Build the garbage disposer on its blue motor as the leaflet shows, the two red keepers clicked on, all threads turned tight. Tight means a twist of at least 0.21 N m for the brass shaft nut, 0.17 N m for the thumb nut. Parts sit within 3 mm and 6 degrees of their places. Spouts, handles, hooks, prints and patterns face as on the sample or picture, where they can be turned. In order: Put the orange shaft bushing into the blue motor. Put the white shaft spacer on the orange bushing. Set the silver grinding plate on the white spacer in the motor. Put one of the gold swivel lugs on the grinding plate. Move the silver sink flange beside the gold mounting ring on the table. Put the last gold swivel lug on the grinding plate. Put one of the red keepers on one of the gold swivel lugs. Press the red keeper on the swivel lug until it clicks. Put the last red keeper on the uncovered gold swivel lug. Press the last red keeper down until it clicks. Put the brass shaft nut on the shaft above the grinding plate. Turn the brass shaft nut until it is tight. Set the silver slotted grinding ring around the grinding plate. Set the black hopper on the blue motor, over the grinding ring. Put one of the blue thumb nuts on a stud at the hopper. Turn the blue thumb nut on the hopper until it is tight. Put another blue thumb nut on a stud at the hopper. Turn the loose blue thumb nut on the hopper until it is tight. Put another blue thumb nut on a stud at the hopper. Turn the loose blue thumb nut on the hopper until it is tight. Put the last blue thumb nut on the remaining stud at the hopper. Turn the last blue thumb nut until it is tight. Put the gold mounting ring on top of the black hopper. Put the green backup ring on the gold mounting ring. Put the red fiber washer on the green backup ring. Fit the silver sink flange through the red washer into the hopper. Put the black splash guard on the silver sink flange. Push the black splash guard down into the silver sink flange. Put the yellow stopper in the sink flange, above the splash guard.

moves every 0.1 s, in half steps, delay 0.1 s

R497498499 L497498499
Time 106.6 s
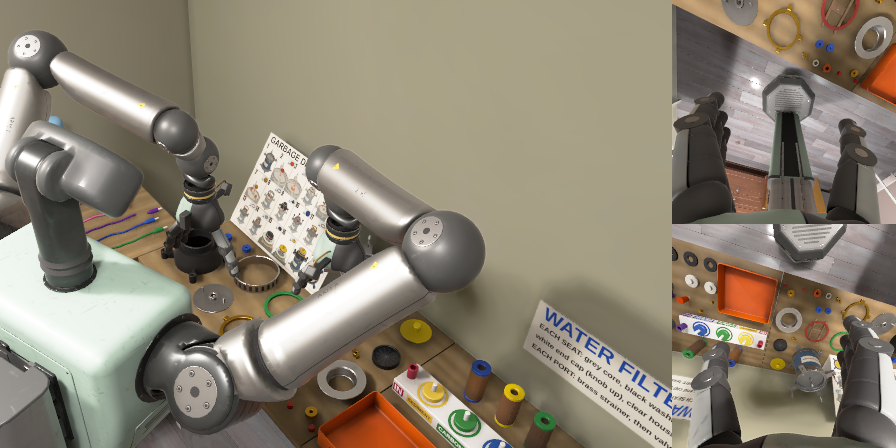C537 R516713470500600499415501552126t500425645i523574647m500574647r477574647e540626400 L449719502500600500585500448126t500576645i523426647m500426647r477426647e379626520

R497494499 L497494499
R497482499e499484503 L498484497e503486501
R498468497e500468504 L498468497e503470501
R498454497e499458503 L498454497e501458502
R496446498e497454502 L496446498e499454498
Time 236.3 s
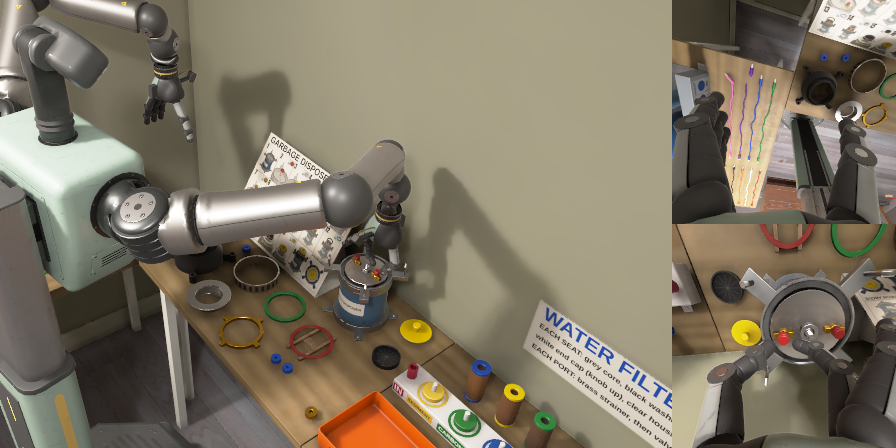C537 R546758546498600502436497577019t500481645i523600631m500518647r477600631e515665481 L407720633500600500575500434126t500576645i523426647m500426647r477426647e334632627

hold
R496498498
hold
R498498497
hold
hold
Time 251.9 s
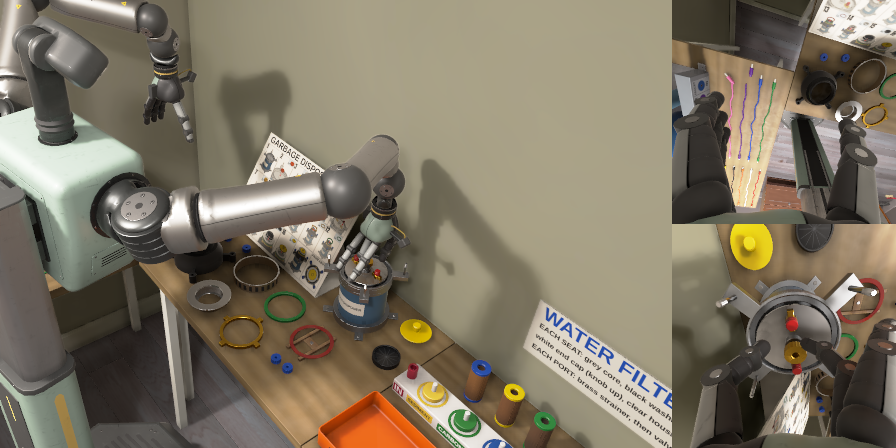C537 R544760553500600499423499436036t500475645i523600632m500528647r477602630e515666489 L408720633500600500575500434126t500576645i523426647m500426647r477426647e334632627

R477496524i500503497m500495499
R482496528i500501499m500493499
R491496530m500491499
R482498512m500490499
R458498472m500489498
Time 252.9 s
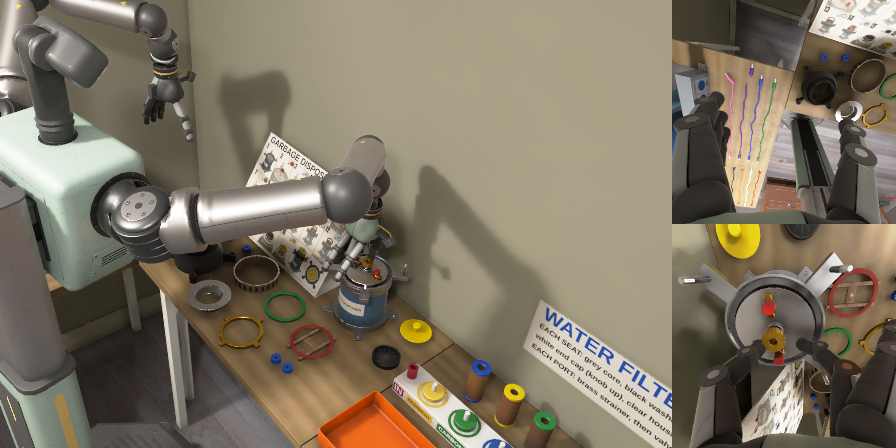C537 R537760552500600501424501436036t500469646i523603629m500523646r477602630e515665484 L407720634500600500575500434126t500576645i523426647m500426647r477426647e334632627

R505500463t500507499
R512498485t500509499
R535498525t500510499
R534498545t500506499
R507500536t500500499
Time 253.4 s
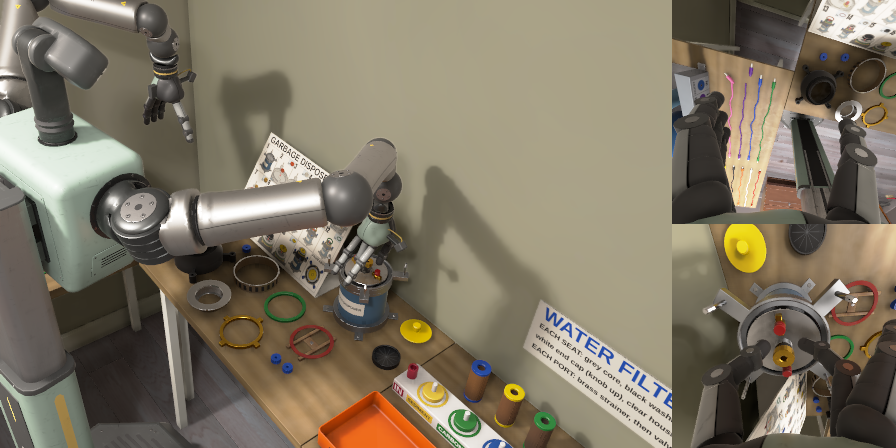C537 R544760551500600500423500436030t500476645i523603629m500524647r477602630e515666484 L407720633500600500575500434126t500576645i523426647m500426647r477426647e334632627

R484500522t500498500
R478496521t500497500m500496499
R485496524m500493499
R492498529m500491498
R482498512m500490498
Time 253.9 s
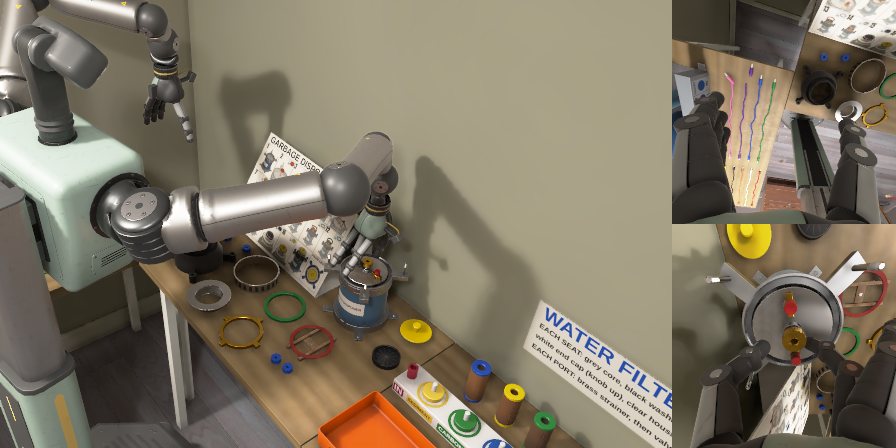C537 R541760557500600500423500436038t500475645i523603629m500530648r477602630e515666491 L407720633500600500575500434126t500576645i523426647m500426647r477426647e334632627

R458498475m500489497
R459498455m500494499e504492450
R489496462m500501500e502496473
R513496475m500503501
R519500474
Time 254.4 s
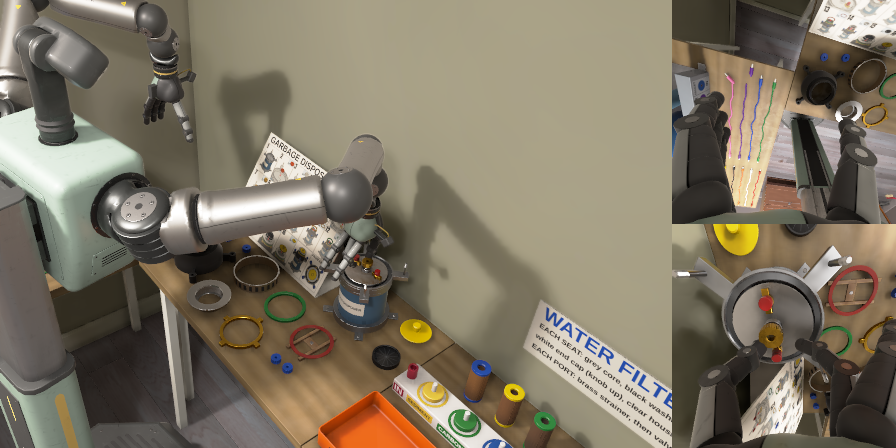C537 R536760553500600501424501436034t500470646i523603629m500521646r477602630e515665485 L407720633500600500575500434126t500576645i523426647m500426647r477426647e334632627

R514500470t500506499m500502501
R506498465t500508499
R512498485t500509499
R534498523t500510499
R534498545t500507499
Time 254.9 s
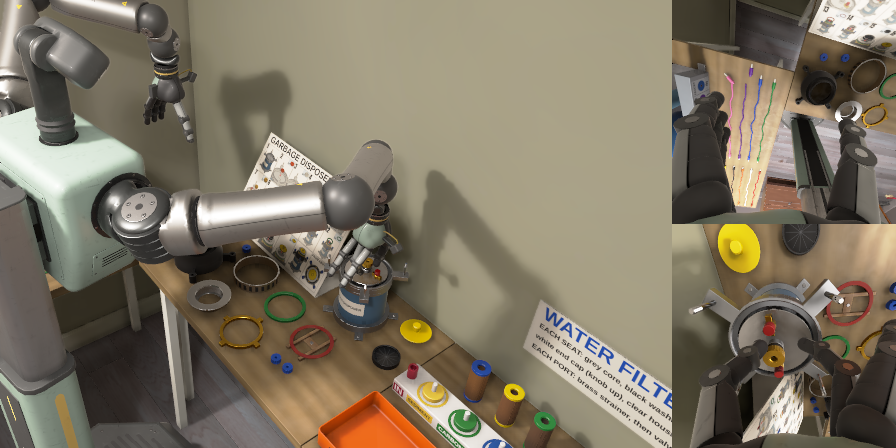C537 R541760548500600500423500436033t500473645i523603629m500524647r477602630e515666481 L408720633500600500575500434126t500576645i523426647m500426647r477426647e334632627

R508500538t500501500
R485500521t500498500
R478498521t500497500
R483498525m500493498
R491498530m500491498
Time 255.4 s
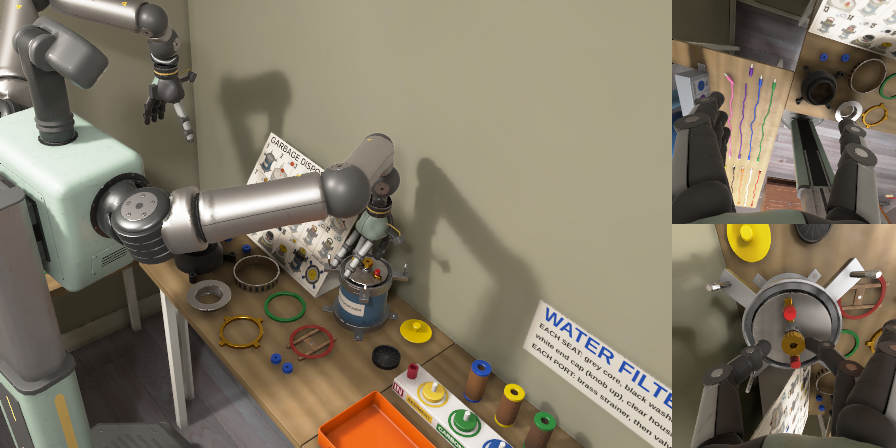C537 R542761555500600500423500436037t500475645i523603629m500530648r477602630e515666490 L407720633500600500575500434126t500576645i523426647m500426647r477426647e334632627

R483498511m500490498
R458498472m500490498
R458496453e504492447
R489496464m500501500
R514498477m500503501
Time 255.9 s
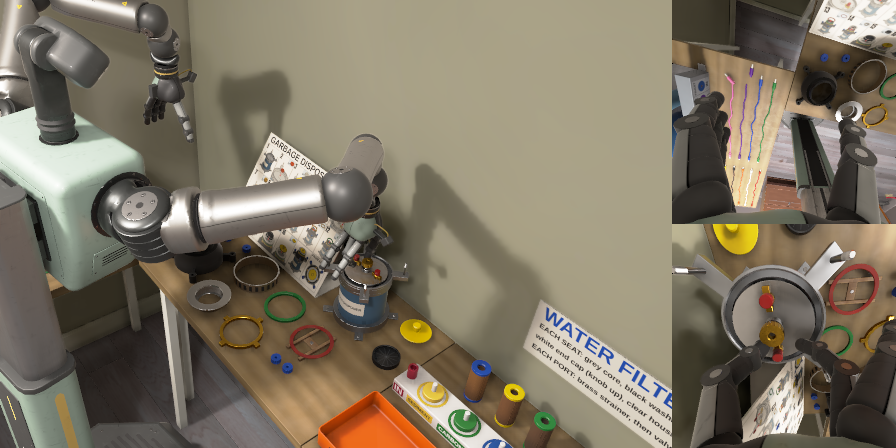C537 R535760553500600501423501436032t500471646i523603629m500521646r477602630e515665485 L407720633500600500575500434126t500576645i523426647m500426647r477426647e334632627

R519500474
R513500475t500506499
R504500481t500507499m500501500
R500498488t500509498
Rt500509498
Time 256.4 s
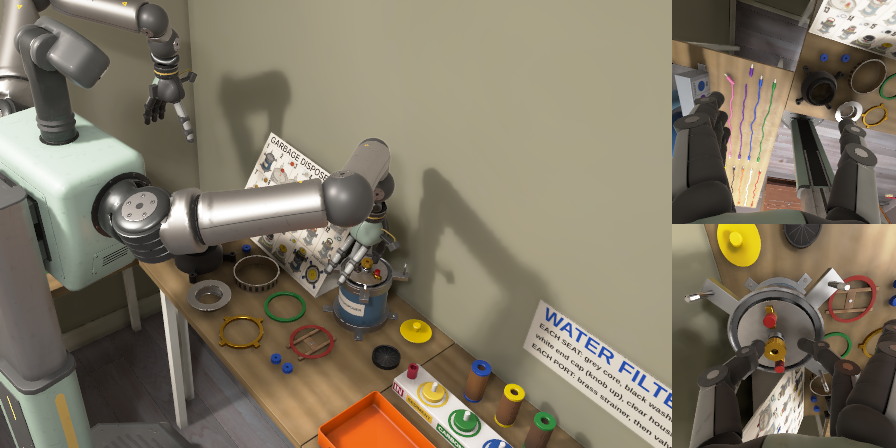C537 R539761549500600501423500436037t500469646i523603629m500524647r477602630e515665482 L408720633500600500575500434126t500576645i523426647m500426647r477426647e334632627

Rt500510498
Rt500511498
R493498490t500511498
R493498478t500511497
R511498495t500512497
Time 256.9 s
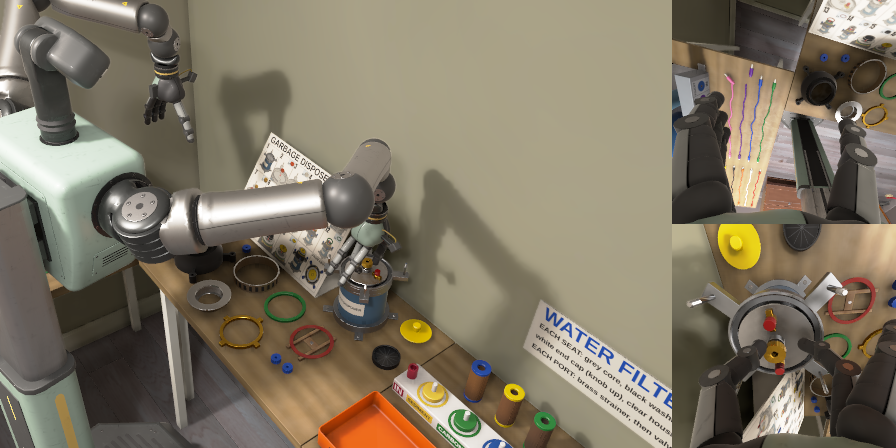C537 R539760548500600500423500436035t500471646i523603629m500524646r477602630e515665482 L408720634500600500575500434126t500576645i523426647m500426647r477426647e334632627

R537498531t500512497
R529498545t500508498
R499500532t500498501
R482500521t500494502
R481498522t500493502
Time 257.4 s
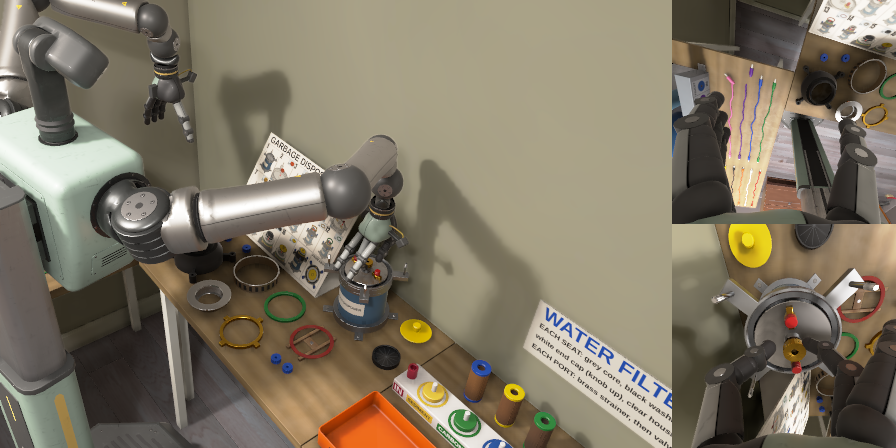C537 R543761553499600499423499436031t500481643i523603629m500529647r477602630e515666489 L408720634500600500575500434126t500576645i523426647m500426647r477426647e334632627

R486496526m500493499
R492496529m500491499
R477498505t500498500m500490498
R455498467m500490498
R465498453m500496499
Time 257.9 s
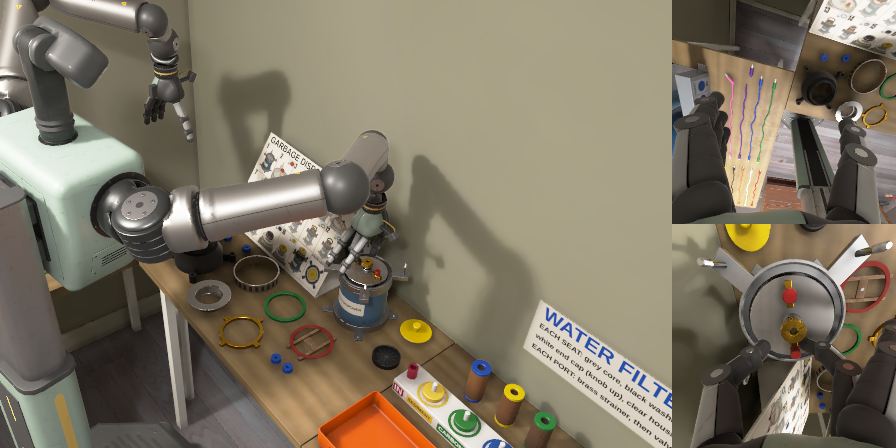C537 R538761557500600500423500436031t500475645i523603629m500523646r477602630e515666492 L407720634500600500575500434126t500576645i523426647m500426647r477426647e334632627

R496496467m500502500
R515498476m500503501
R519500474t500504499
R513500468t500506499
R505500463t500508499m500501500
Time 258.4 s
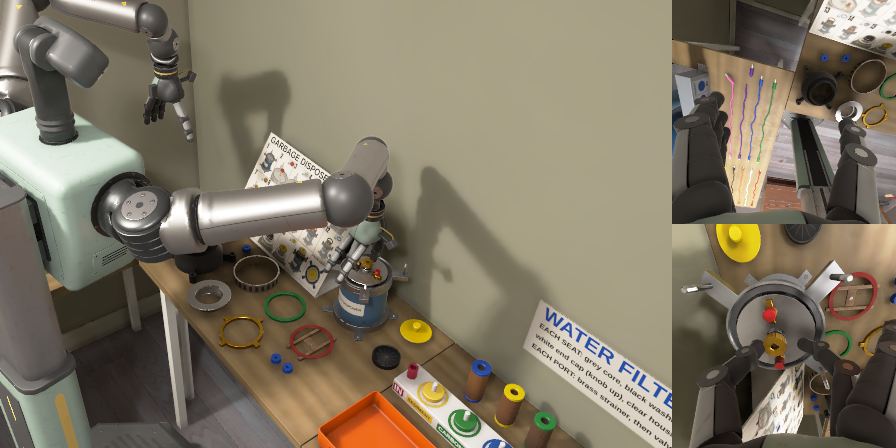C537 R539761550500600501423500436037t500469646i523603629m500524647r477602630e516667482 L407720634500600500575500434126t500576645i523426647m500426647r477426647e334632627

R517500489t500509499e499496513
R538498530t500510498e495492563
R530496547t500506499e495498570
R499500532t500500499
R482500521t500497500
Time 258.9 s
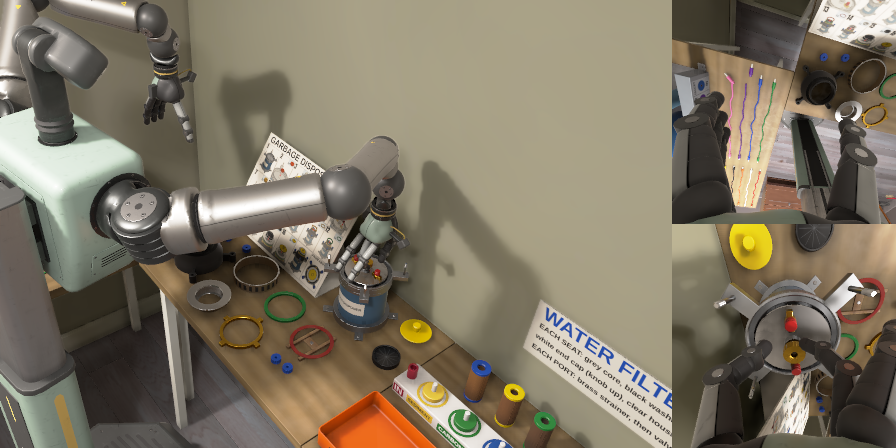C537 R544761552500600499423499436032t500477644i523603629m500527647r477602630e515666488 L407720633500600500575500434126t500576645i523426647m500426647r477426647e334632627

R479498523m500495499
R486496526m500492499
R491496527m500491499
R478498502m500490498
R455498467m500489498
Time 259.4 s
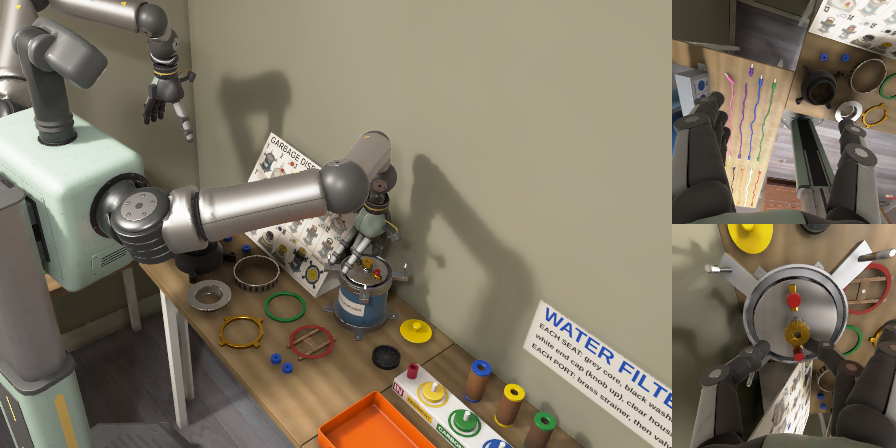C537 R540761559500600500423500436036t500474644i523603629m500528647r477602630e514666493 L407720633500600500575500434126t500576645i523426647m500426647r477426647e334632627

R464498455m500496499
R496496467m500502500
R515498476t500501500
R520500473t500504500m500503501
R513500468t500507499
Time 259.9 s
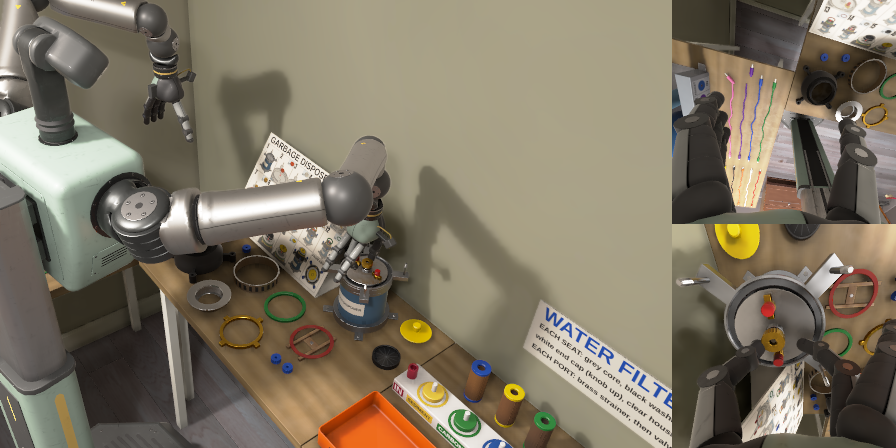C537 R537761552500600501424500436037t500469646i523603629m500523646r477602630e515666484 L407720634500600500575500434126t500576645i523426647m500426647r477426647e334632627

R503500465t500508499
R516500492t500509499
R538500530t500510498
R532498546t500506499
R499498532t500500499
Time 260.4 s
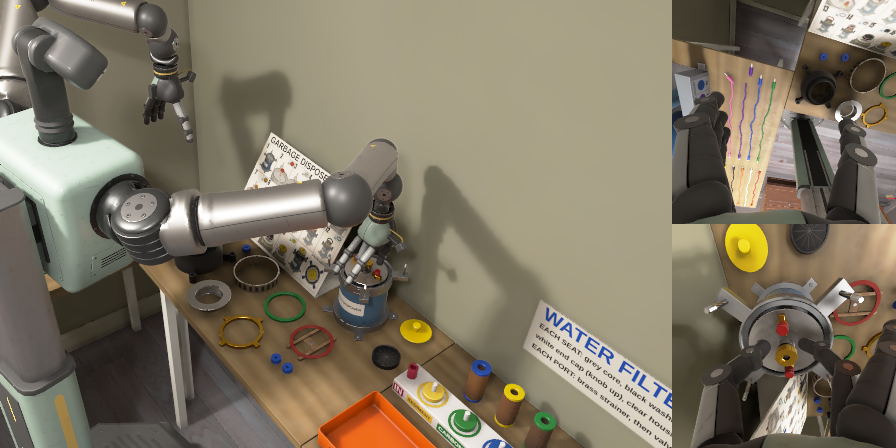C537 R544761551500600500423500436031t500476645i523603629m500524647r477602630e516667485 L407720633500600500575500434126t500576645i523426647m500426647r477426647e334632627

R481498519t500498500e497494521
R478498521m500495499
R486498526m500492498
R491498530m500491498
R479496504m500490498
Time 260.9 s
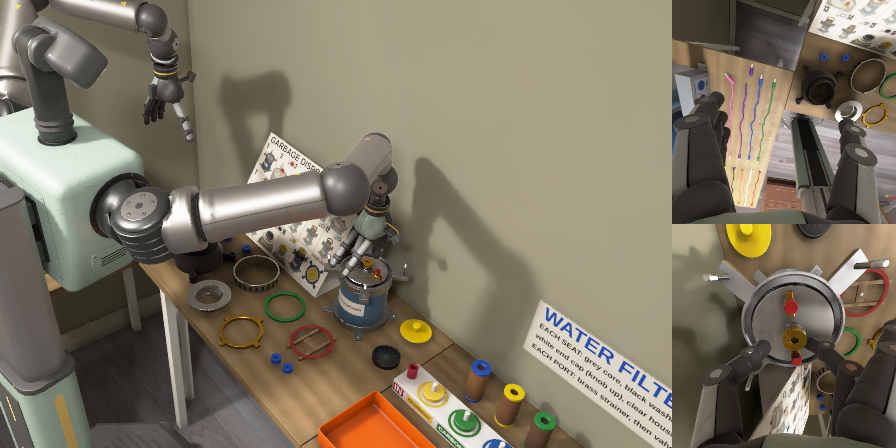C537 R541761557500600500423500436037t500475644i523603629m500530648r477602630e515666491 L407720633500600500575500434126t500576645i523426647m500426647r477426647e334632627

R455496467m500490498
R464498455m500497499
R494498466m500502500
R515498476m500503501
R520500473m500503501
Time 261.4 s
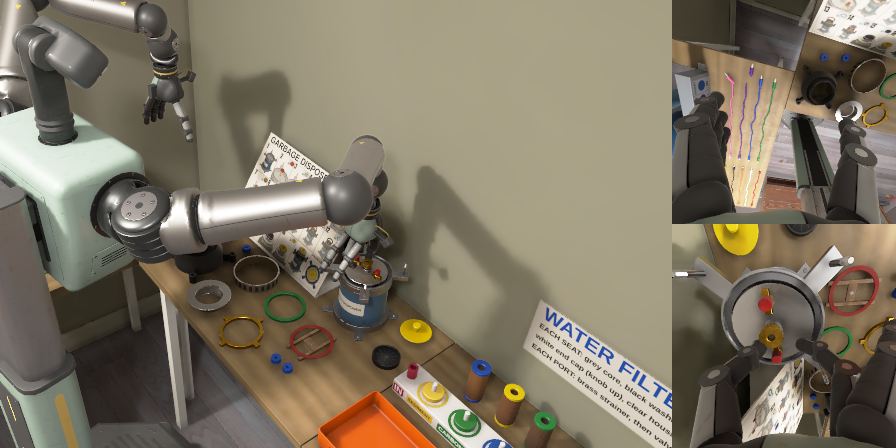C537 R536761553500600501424501435034t500470646i523603629m500522646r477602630e515666485 L407720633500600500575500434126t500576645i523426647m500426647r477426647e334632627

R513500475t500506499
Rt500507499
Rt500508499
Rt500509499
Rt500510498
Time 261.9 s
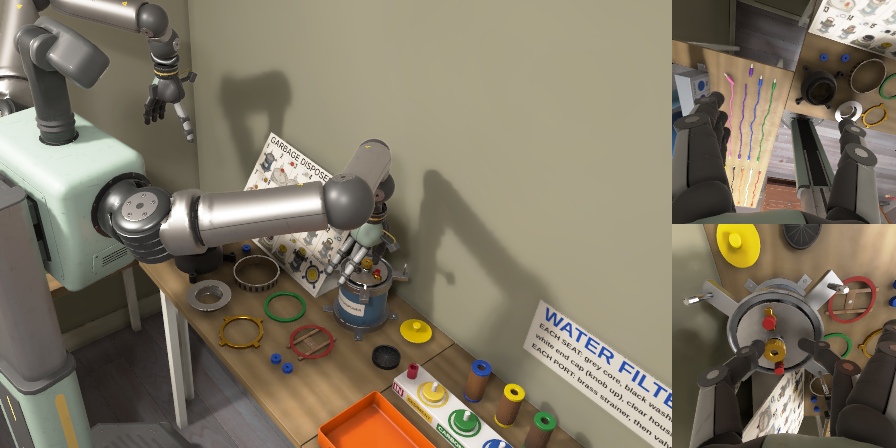C537 R539761549500600501423500436037t500469646i523603629m500524647r477602630e516666482 L408720633500600500575500434126t500576645i523426647m500426647r477426647e334632627

R495500496t500511498
R495500484t500512497
R499498479t500512497
R519498504t500513497
R537498538
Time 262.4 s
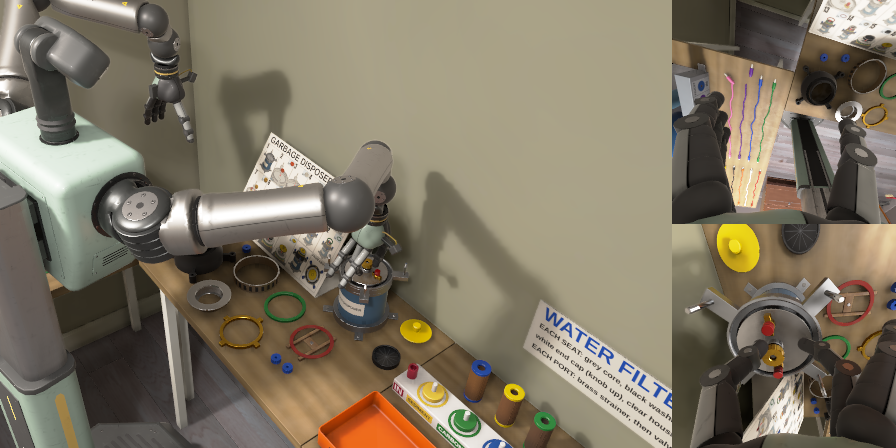C537 R540761547500600500423500436032t500474645i523603629m500524647r477602630e516667480 L408720633500600500575500434126t500576645i523426647m500426647r477426647e334632627

R523498543t500505499
R494500528t500496501
R480498520t500493501
R479498523m500493499
R487498528t500495501m500492498
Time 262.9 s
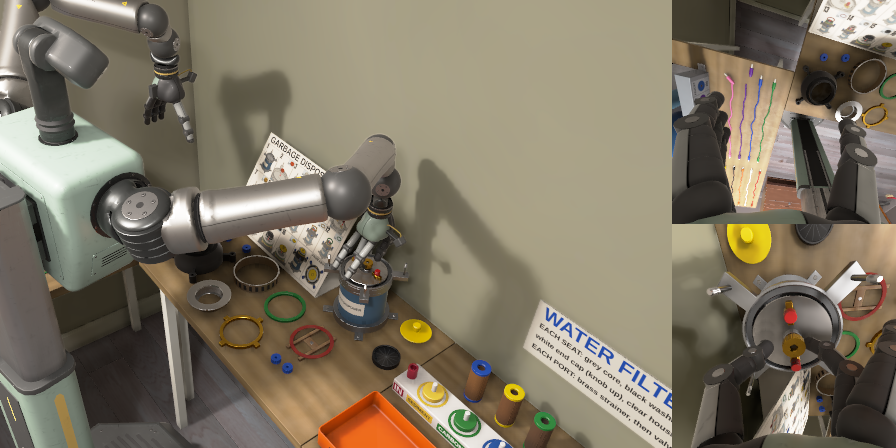C537 R542761555500600500423500436036t500477644i523603629m500530648r477602630e515667490 L407720633500600500575500434126t500576645i523426647m500426647r477426647e334632627

R490498525m500490498
R472496494m500490498e500492488
R454496458m500490498
R472496456m500498500
R503498472m500502500
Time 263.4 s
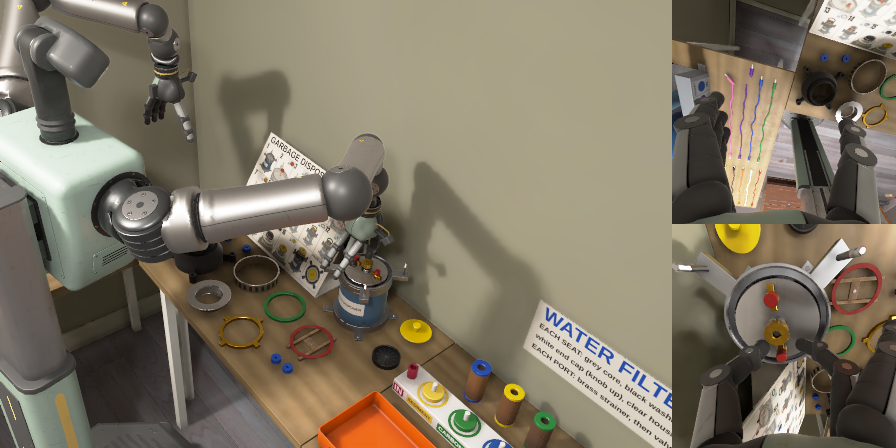C537 R535761554500600500423500436030t500473645i523603629m500520646r477602630e515666487 L407720634500600499575500434126t500576645i523426647m500426647r477426647e334633627

R518500476m500504501
R518500472t500505499
R509500466t500507499
R507500470t500509498
R523500502t500510498
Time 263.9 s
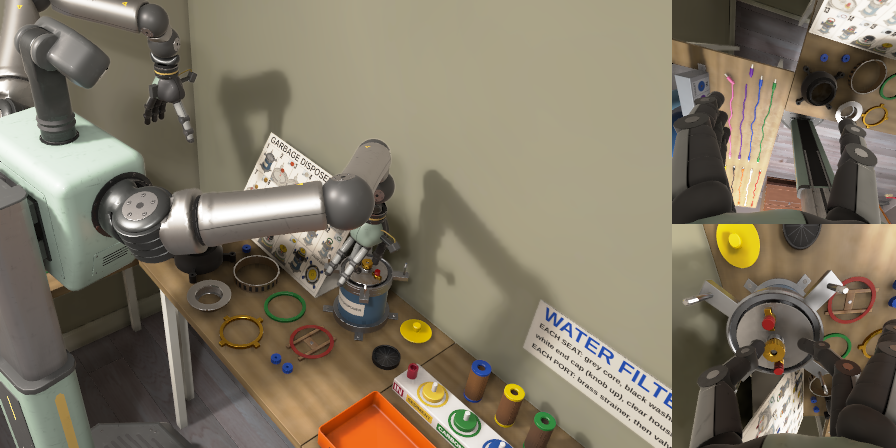C537 R539761548500600501423500436038t500469646i523603629m500524647r477602630e516666481 L408720634500600500575500434126t500576645i523426647m500426647r477426647e334632627

R539498539t500510498
R524498544t500504499
R493500526t500499500
R478498521t500497501
R479498523m500494499
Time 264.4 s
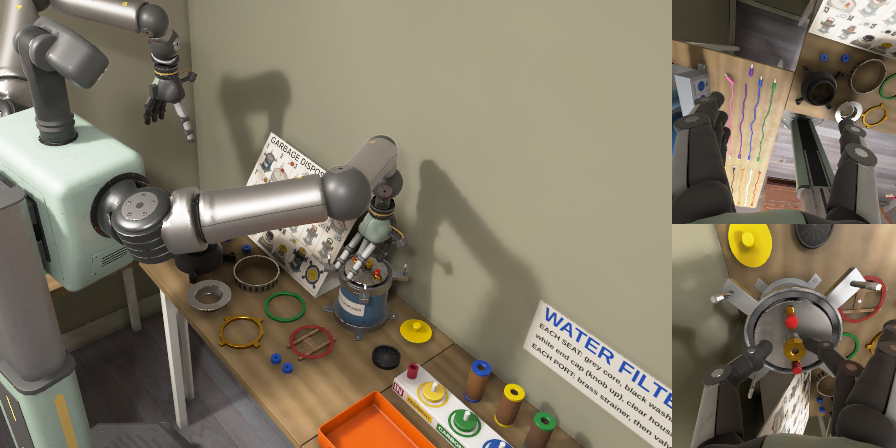C537 R543761554500600499423499436035t500477644i523603629m500530647r477602630e515667489 L408720634500600500575500434126t500576645i523426647m500426647r477426647e334632627

R489498526m500492499
R489498524m500491498
R470498493t500499500m500489498
R453498461m500490498e505494452
R473496455m500498500
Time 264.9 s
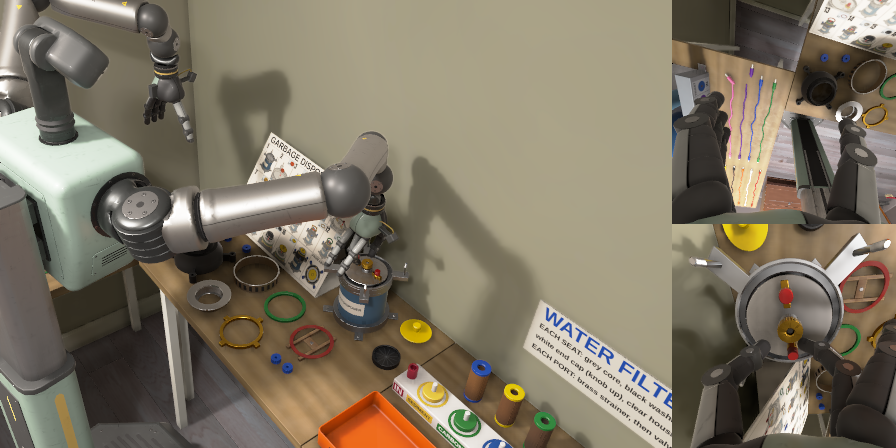C537 R537761556500600500423500436030t500475645i523603629m500522646r477602630e515667491 L407720634500600499575500434126t500576645i523426647m500426647r477426647e334632627

R505496471m500503501
R520500475
R518500472t500505499
R509500466t500507499
R504500469
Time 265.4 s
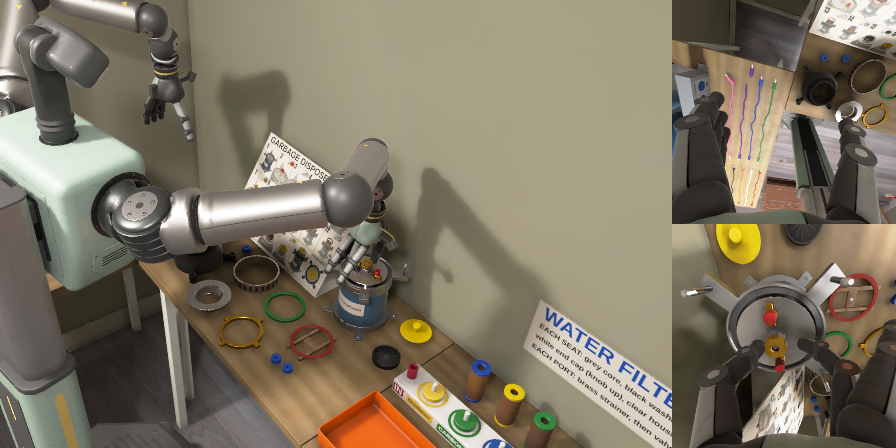C537 R539761550500600501423500436037t500469646i523603629m500523647r477602630e516666483 L407720634500600500575500434126t500576645i523426647m500426647r477426647e334632627

R523500502t500509498
R539498539t500509498
R522498545t500504499
R494500528t500499500
R480498520
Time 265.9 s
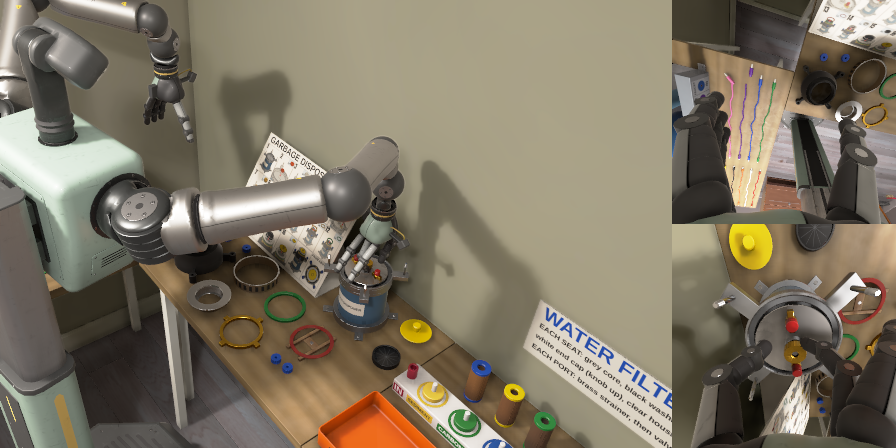C537 R544761553500600499423499436034t500477644i523603629m500529647r477602630e515667488 L408720633500600500575500434126t500576645i523426647m500426647r477426647e334632627

R479498523m500493499
R487498528m500491498
R491498527m500490497
R482498505m500490497
R473498480m500490498
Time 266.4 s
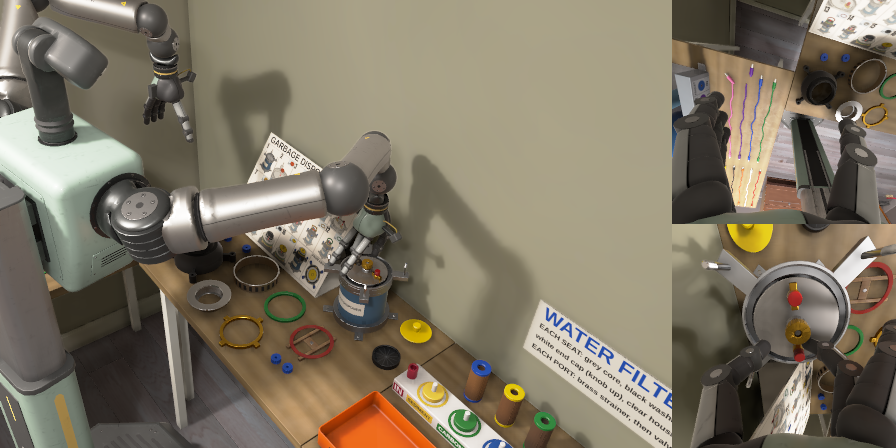C537 R540762559500600500423500436033t500475645i523603629m500526646r477602630e515667493 L407720634500600500575500434126t500576645i523426647m500426647r477426647e334632627

R487498465m500498500
R509496466500498500500m500502501
R512498478497486502500m500504501
R504500495493478504500e495490529
R499500503495484503500t500499500
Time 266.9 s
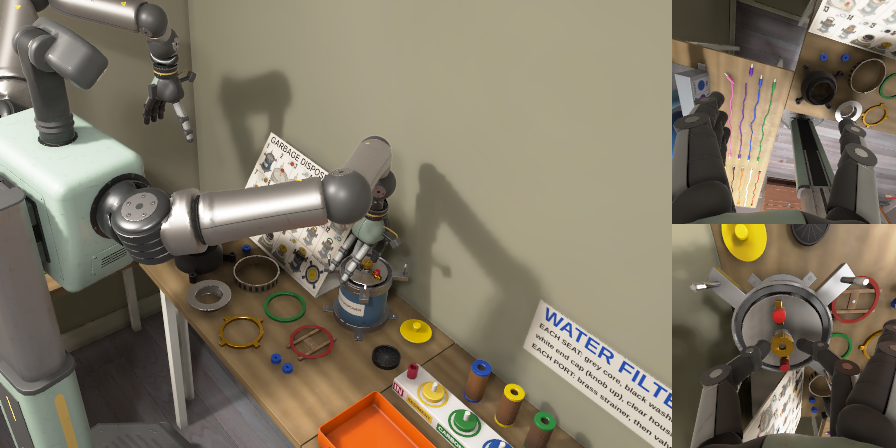C537 R540762552498600498429497430031t500475645i523603629m500523646r477602630e515666489 L407720633500600500575500434126t500576645i523426647m500426647r477426647e334632627

hold
hold
R497496495500500500500
R498496497498498501500
R497498499495486503500
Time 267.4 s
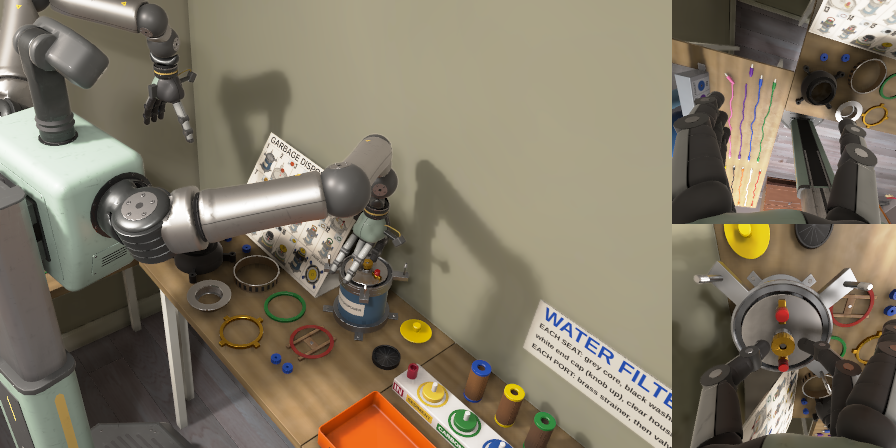C537 R540761552498600497431496428032t500474645i523603629m500524646r477602630e515666490 L407720633500600500575500434126t500576645i523426647m500426647r477426647e334632627

R497500502493476504500
R499500503492470505500
R498498501492468505500
R497498499492470505500
R497498499492470505500
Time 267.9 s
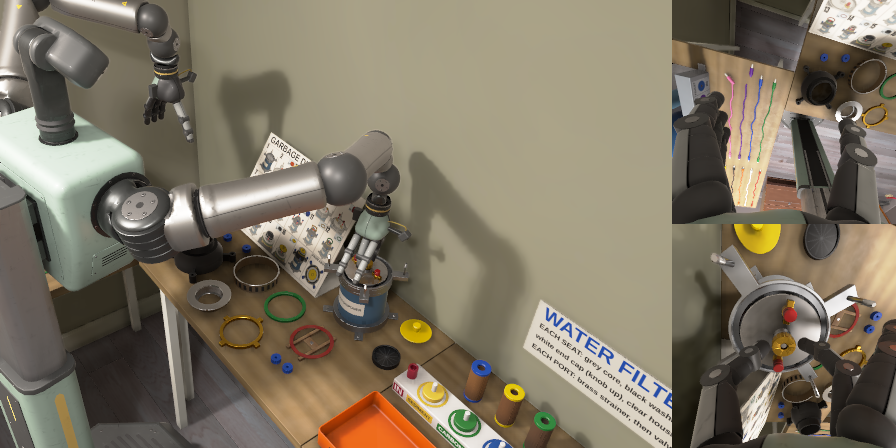C537 R540762553494599489451487414032t500474645i523603629m500524646r477602630e513665497 L407720634500600500575500434126t500576645i523426647m500426647r477426647e334632627

R497498499489470505500
R497498499491472504500
R497500499495482503500
hold
hold
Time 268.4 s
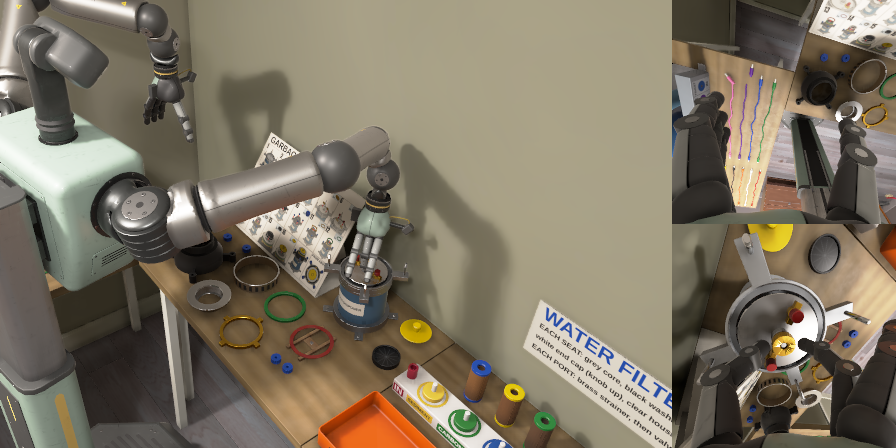C537 R540761553494598480472479406032t500474645i523603629m500524646r477602630e511664506 L407720634500600500575500434126t500576645i523426647m500426647r477426647e334632627

hold
hold
Rt500501500m500499500
Rt500504500m500496500
hold
Rt500504500m500496500
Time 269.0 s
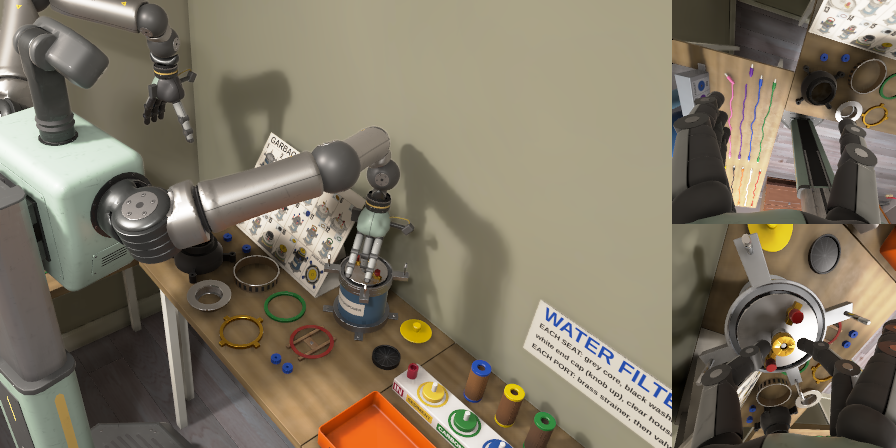C537 R540761553494598480471479406028t500476645i523603629m500522646r477602630e511664506 L407720634500600500575500434126t500576645i523426647m500426647r477426647e334632627

Rt500499500m500496500
Rt500499500m500500501
Rt500508498i500497503m500489496r500498502
Rt500514495i500494505m500481492r500494505
Rt500511497i500494505m500485494
Rt500511497i500494505m500485495r500494505
Ri500494505m500484494r500494505
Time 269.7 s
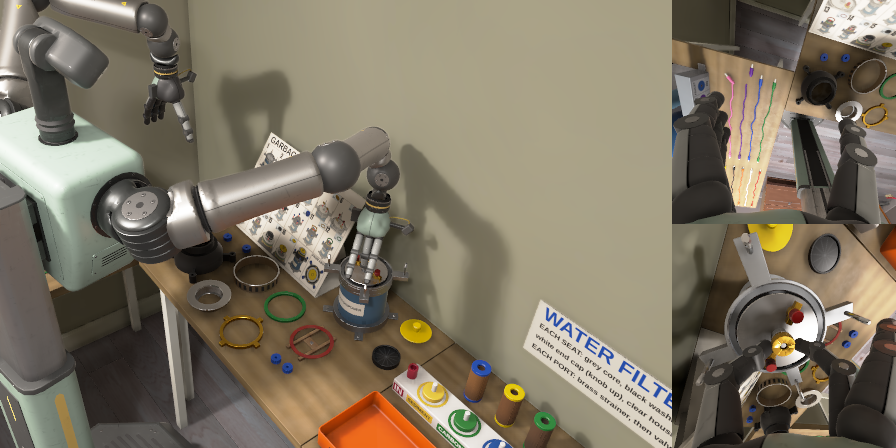C537 R540762553494598480471479406022t500478644i523598633m500518646r477598633e511664506 L407720633500600500575500434126t500576645i523426647m500426647r477426647e334632627

Rt500511497i500494505r500493505
R499498498500502500500t500512496i500493505m500483493r500493505
R499498498500514500500m500482493
R499498498500528500500m500481493r500495503e498504511
R499498498498536501500t500513495i500498501m500480492r500497502e494498513
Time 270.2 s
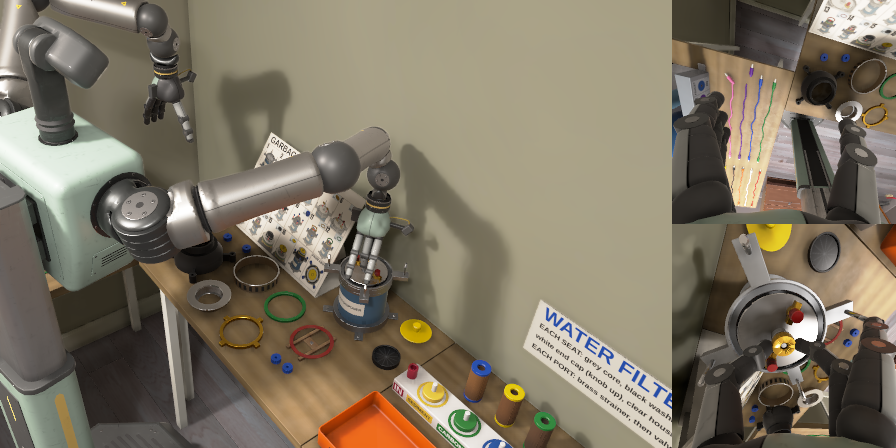C537 R540762553493598481467480408022t500479644i523590640m500519646r477589640e511665506 L407720633500600500575500434126t500576645i523426647m500426647r477426647e334632627

R499498498498536501500i500498501r500497501
R498496497500536500500t500511496i500497502m500483493r500497501
R498496497500536500500t500510497i500496502m500484494r500498501
R498498497500538500500t500512496m500480492r500495502
R498498497500538500500t500515495i500499501m500477490e501504502
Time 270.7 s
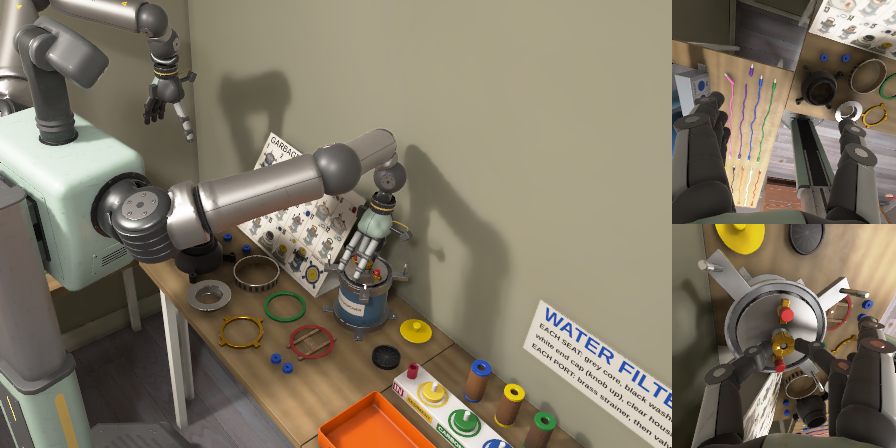C537 R540762553486598484436479426021t500479644i523585642m500518646r477584642e512666505 L407720633500600500575500434126t500576645i523426647m500426647r477426647e334632627

R498496497500536500500t500517494i500498501m500474488
R498496497498536501500t500519492i500498501m500471486r500497501e499498498
R498498497498536501500t500521491i500501499m500468484
R498496497498536501500i500500499m500469484
R498496497500528500500i500499500
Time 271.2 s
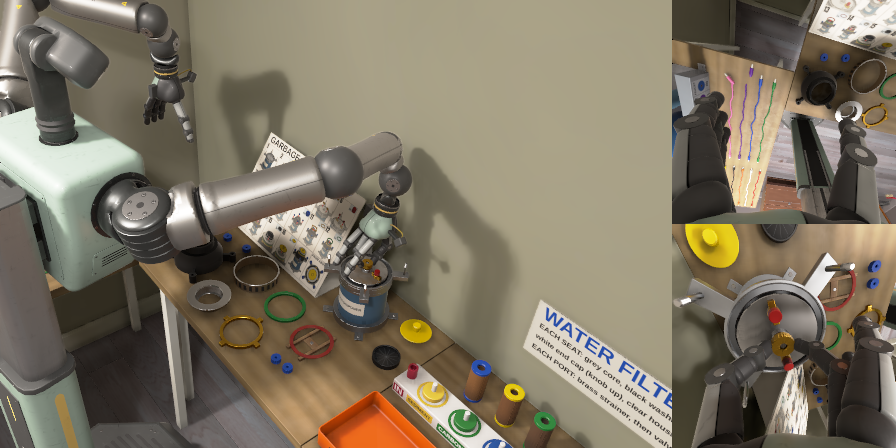C537 R540762553482598489417479448020t500480644i523583643m500517646r477578644e512665503 L407720634500600500575500434126t500576645i523426647m500426647r477426647e334632627

R498496497500518500500i500497501
R498496497500514500500i500495502
R496496498500514500500
R496496498500512500500
R496496498499512503500
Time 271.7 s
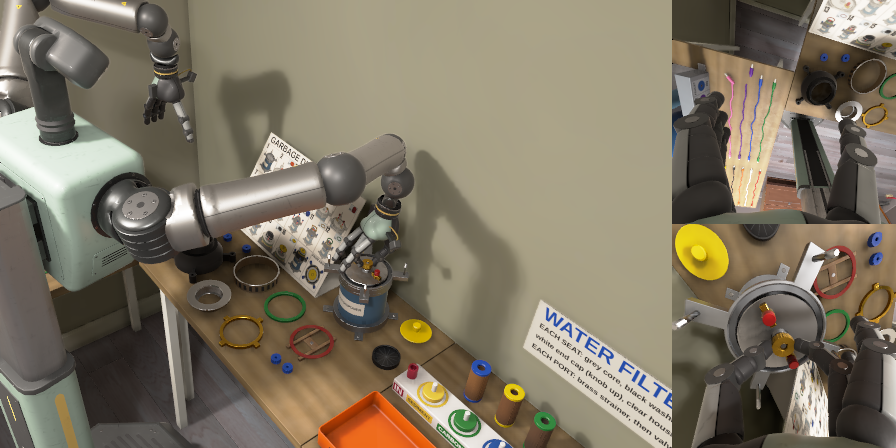C537 R540762553481598493409480464020t500480644i523579644m500517646r477578645e513667500 L407720633500600500575500434126t500576645i523426647m500426647r477426647e334632627

R496496498498514501500
R496496498500514500500
R496496498500514500500
R496496498498514501500
R496496498498514501500
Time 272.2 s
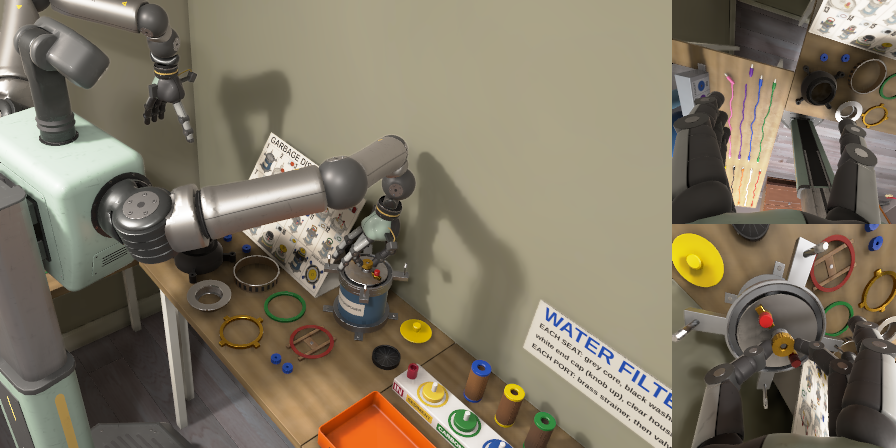C537 R540762553480598495405480475020t500480644i523578645m500517646r477578645e514668498 L408720633500600500575500434126t500576645i523426647m500426647r477426647e334632627

R496496498500514500500e499498503
R496496498500514500500
R496496498500514500500
R496496498499514503500e498496504
R496496498499514503500
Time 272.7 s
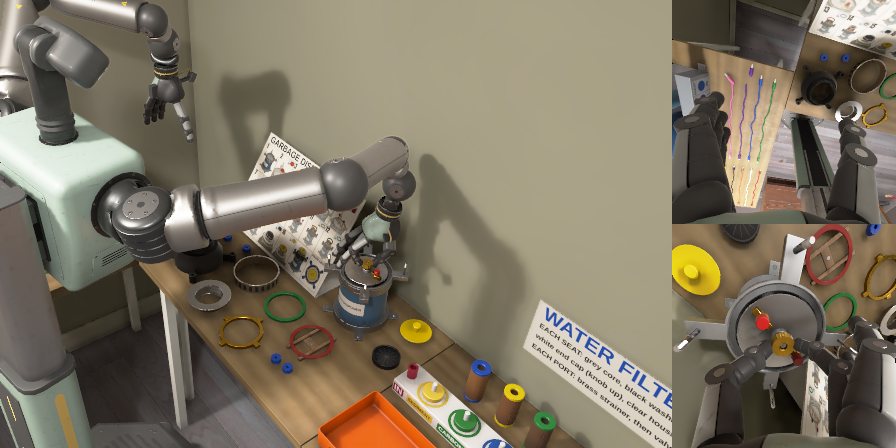C537 R540762553480598497403480485020t500480644i523578645m500518646r477578645e514667496 L407720633500600500575500434126t500576645i523426647m500426647r477426647e334632627

R497498499499496498500e499508510
R497498499501490497500
hold
hold
hold
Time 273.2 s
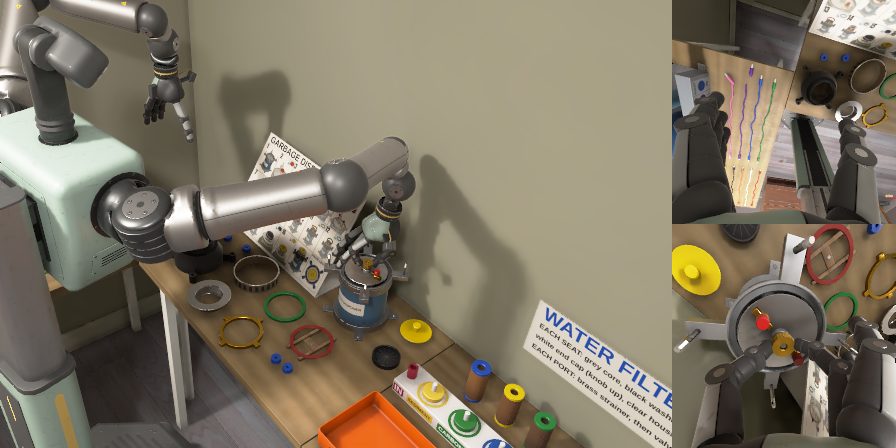C537 R540762553480598497403480484020t500480644i523578645m500518646r477578645e514667496 L407720633500600500575500434126t500576645i523426647m500426647r477426647e334632627

Rt500511496m500483493
Rt500499500m500499500
Rm500501500
Rt500499500
R496498498
Rt500499500m500500499
Rt500497500m500502500
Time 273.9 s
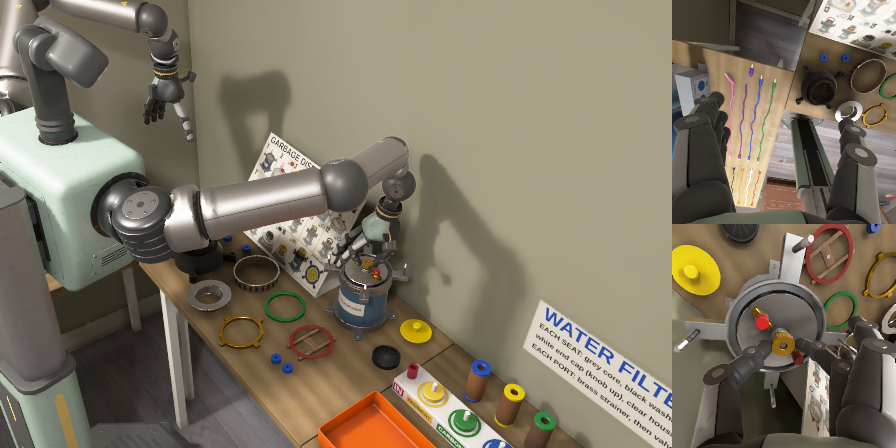C537 R540762553480598497403480485025t500477644i523578645m500520647r477578645e514667496 L407720633500600500575500434126t500576645i523426647m500426647r477426647e334632627

Rt500497500m500503500
Rt500497500
Rt500499500i500507497m500503500r500507497
Ri500516491r500513493
Ri500516490r500514492
Ri500515490r500513491
Ri500510493r500511492
